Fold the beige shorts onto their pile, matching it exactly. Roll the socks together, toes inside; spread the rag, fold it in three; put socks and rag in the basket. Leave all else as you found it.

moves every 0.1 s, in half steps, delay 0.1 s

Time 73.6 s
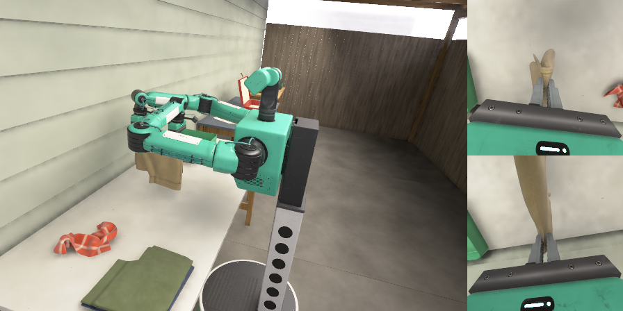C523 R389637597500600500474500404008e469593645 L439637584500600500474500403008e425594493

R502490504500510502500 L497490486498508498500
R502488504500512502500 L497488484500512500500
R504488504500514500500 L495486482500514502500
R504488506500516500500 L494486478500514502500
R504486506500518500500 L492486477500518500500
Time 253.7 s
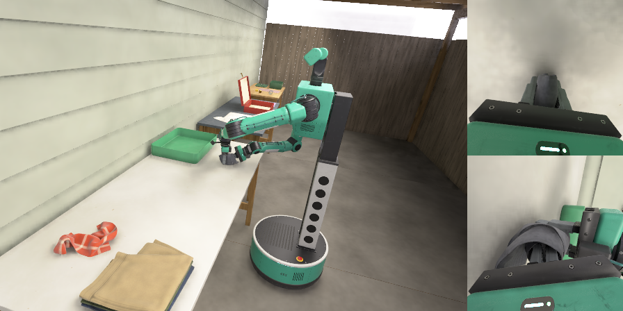C523 R506701692412547492455413479003e634679746 L501706692500600500491500600030e515615608

R502496498500500502500
hold
L504498502500500500490
R502496498
R504496500
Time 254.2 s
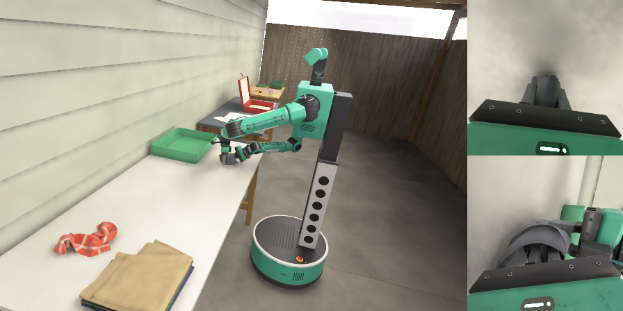C523 R507701692412547492455413479008e635679746 L500706691500600500491500600024e515615608

R504496502
R506494502 L506500502500500500492
R508494501
R508494501 L504500500500500500494
R510492501
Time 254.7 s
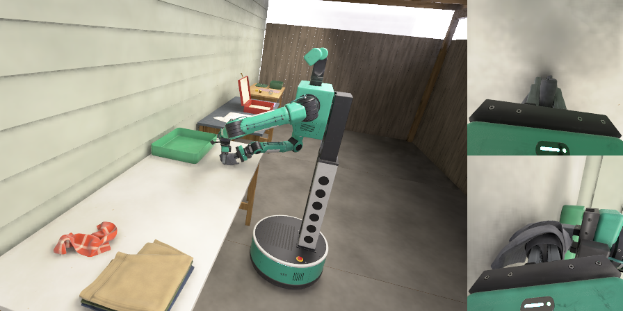C523 R508700692412547492456413479009e637679746 L501706692500600500491500600015e515615608

R512492503 L504500498500500502494
R512494503
R512494503 L502500500
R514494501e503500510
R512496501e503500510 L500500500500498500495
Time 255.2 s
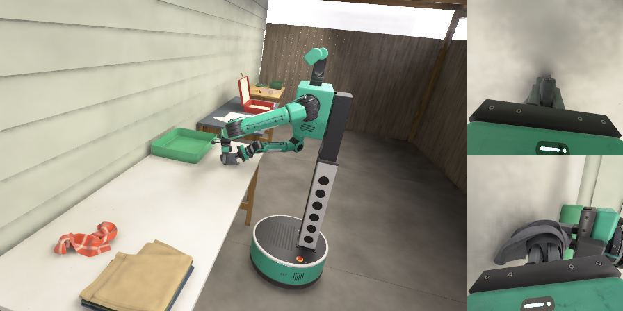C523 R511699693412547492456413479009e639679747 L501706692499600500491500600013e515615608

R508496501e500500504
Re500498500 L500498500500500500500
hold
L502500500
hold
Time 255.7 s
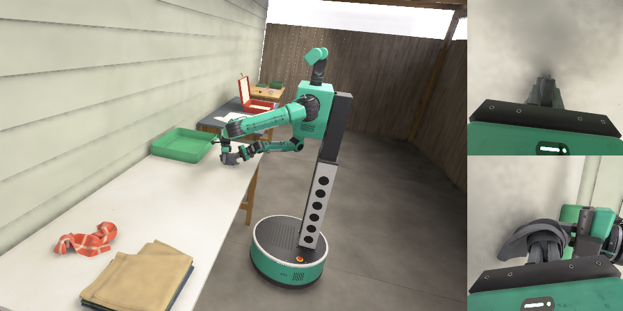C523 R512699693412547492456413479009e639679748 L501706692500600500491500600012e515615608

hold
hold
R504498502
hold
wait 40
R506496502500500500497
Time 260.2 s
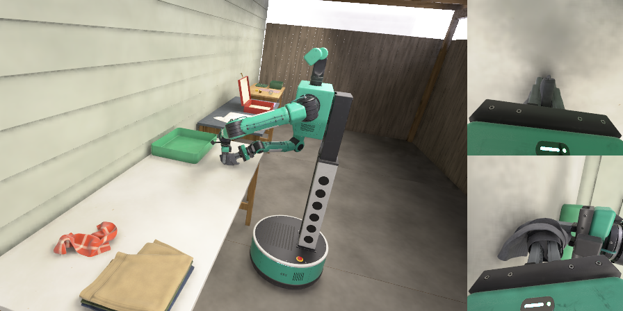C523 R512699693412547492456413479009e639679748 L501706692500600500491500600012e515615608

R510496501
R512496501500500500505
R514494501
R514494501
R516494503
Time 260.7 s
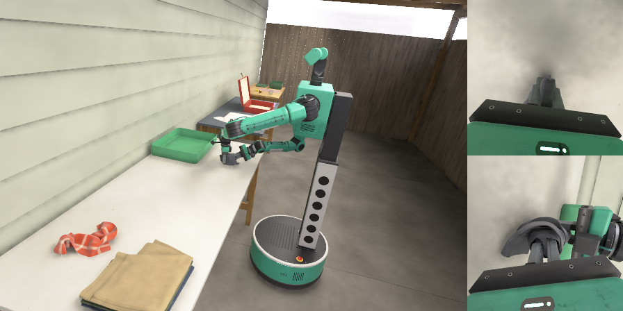C523 R514698693412547492456413479008e641679748 L501706692500600500491500600012e515615608

R516494503
R518494503
R518492501
R518492501
R520492500
